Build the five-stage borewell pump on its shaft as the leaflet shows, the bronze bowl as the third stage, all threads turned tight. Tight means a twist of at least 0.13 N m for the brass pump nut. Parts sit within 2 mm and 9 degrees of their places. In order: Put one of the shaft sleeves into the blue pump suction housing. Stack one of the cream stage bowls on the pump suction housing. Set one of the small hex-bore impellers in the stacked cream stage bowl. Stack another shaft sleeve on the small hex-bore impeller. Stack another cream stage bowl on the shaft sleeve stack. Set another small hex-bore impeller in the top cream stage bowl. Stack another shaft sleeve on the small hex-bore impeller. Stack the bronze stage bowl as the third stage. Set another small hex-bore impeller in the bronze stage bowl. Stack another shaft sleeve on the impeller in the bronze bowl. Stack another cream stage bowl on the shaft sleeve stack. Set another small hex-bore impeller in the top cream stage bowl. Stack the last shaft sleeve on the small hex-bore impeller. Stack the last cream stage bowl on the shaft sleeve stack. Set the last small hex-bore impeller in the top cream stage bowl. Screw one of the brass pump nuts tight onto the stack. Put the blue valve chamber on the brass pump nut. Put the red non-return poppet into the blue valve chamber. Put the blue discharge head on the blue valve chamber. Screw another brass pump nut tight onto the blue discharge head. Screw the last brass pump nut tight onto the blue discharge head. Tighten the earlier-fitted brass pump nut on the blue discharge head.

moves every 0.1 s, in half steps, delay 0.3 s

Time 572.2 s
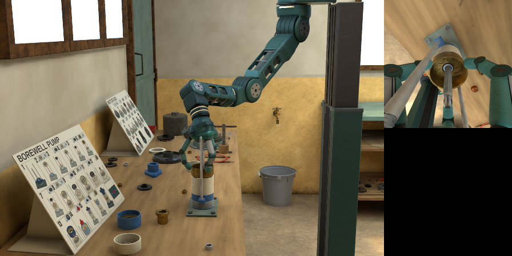C512 R508606612499600497456502590066t500460650i535520650m463521650e550552673

Ri473489490m528483488
Ri473489491m528483488
Ri473489491m528483488
Ri473489491m528483488
Ri473489491m528483488
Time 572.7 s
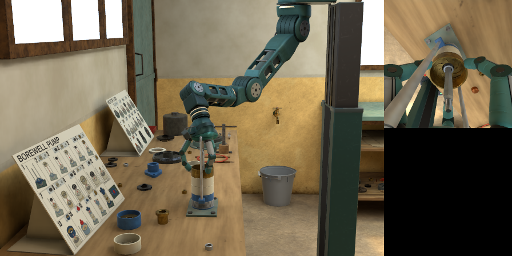C512 R508607612499600497456502590066t500460650i535520650m463521650e550552673

R500502503i473489491m528483488
Ri473490491m528483488
Ri473490491m528483488
Ri473490491m528483488
Ri473490491m528483488
Ri473490491m528483488
R500498500500500500500i473490491m528483488
Ri473490491m528483488
Ri473490491m528483488
Ri473490491m528483488
R500498500i473490491m528483488
